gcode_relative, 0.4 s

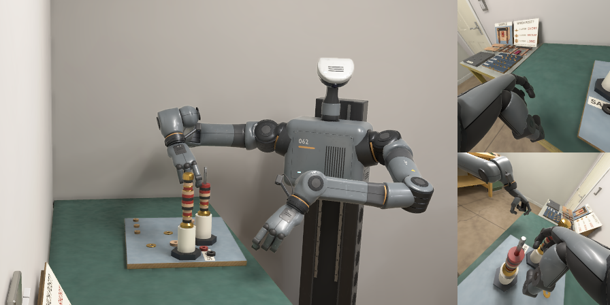R 548 -284 200, -17 16 -97, 77 64 -3, 29, tips 17 16 108, 27 77 109, 6 45 69, -13 40 62. L 670 -1 90, -8 -42 -90, -100 5 7, 23, tips 17 -19 108, 26 -73 109, 6 -44 75, -13 -40 66. Camera 2174 550 648, -90 -40 -18, -41 91 4

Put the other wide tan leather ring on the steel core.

T1 G91 G1 X21.3 Y-20.7 Z-71.5 A3.8 B3.5 C-9.1 S28.9
T1 M100 (index) -0.4 -1.0 0.3
T1 M100 (middle) 0.0 -1.5 4.8
T1 M100 (ring) 0.2 -0.5 1.6
T2 G91 G1 X0.0 Y0.0 Z0.0 A0.0 B0.0 C0.0 S23.1
